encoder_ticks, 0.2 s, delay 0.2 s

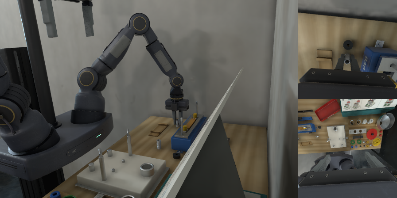R joints -36 5 -8 75 -18 108 23, 360 -182 478, 0 0 -100, 0 -100 0, 110. L joints 15 37 -23 104 -7 31 64, 403 412 24, 0 0 -100, 100 -1 0, 18. Torso joints 550. Base. Camera 764 -595 445, -44 86 -26, 90 44 -7
1642,2110,1957,2901,1845,3281,2312,110,2214,2471,1791,3228,1970,2396,2771,18,550,0,0,2048

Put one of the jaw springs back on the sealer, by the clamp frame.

1642,2110,1957,2902,1844,3281,2312,110,2193,2435,1781,3226,1964,2437,2776,14,550,0,0,2048
